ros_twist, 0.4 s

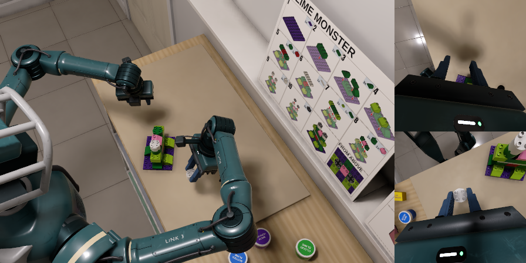R 428 -162 123, -36 22 -91, 52 85 0, 30. L 523 146 123, 23 21 -95, 67 -74 0, 47. Base. Camera 2 -597 1242, 41 38 -83, 65 -76 -4

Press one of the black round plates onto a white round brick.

right_twist: {linear: {x: 0.078, y: 0.223, z: 0.065}, angular: {x: 0.00, y: 0.00, z: -0.44}}
right_gripper: {position: 0.018}
left_twist: {linear: {x: 0.137, y: 0.237, z: -0.060}, angular: {x: 0.10, y: -0.11, z: 0.14}}
left_gripper: {position: 0.047}
cmd_vel: {linear: {x: 0.000, y: 0.000}, angular: {z: 0.000}}
